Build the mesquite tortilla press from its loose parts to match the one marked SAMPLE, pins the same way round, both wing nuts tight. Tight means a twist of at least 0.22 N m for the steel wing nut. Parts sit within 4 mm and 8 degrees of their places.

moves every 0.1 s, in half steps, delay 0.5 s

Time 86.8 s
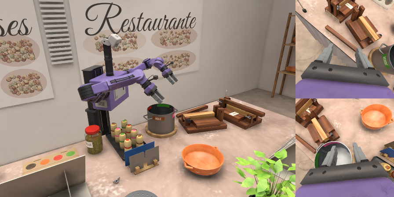C522 R524623540565573479469501405050e414594514 L559625646562571467454500411070e500603743

R481470365511552513500
R475474368511552513500
R467480372511552511500
R460486377513552511500
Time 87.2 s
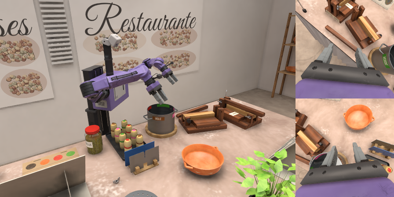C522 R526618522554578469449501414050e417591516 L559625646562571467454500411070e500603743

R454494383513552509500
R449500388515552509503
R443508394515554509500
R440514399515552507503
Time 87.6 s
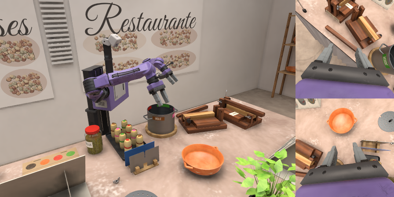C522 R523613502539584462428501430050e421587519 L559625646562571467454500411070e500603743

R434522405517552507500
R433528411516552505500
R427536416516552505500
R425544422516552503503
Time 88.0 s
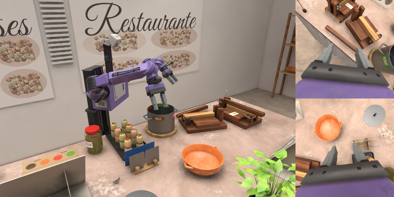C522 R516612481522589460411501455053e426586521 L559625646562571467454500411070e500603743

R422552428516552501500
R420558434516552501500
R419566438516552499500
R419572444518552499503
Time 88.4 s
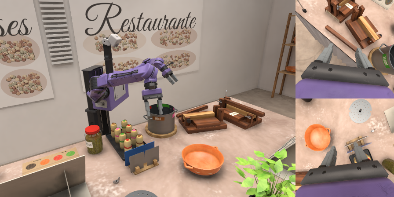C522 R507615467508593464402501480054e430588521 L559625646562571467454500411070e500603743

R418578449518552497500
R418584453518552497500
R416590457516552495500
R419596461515550493500
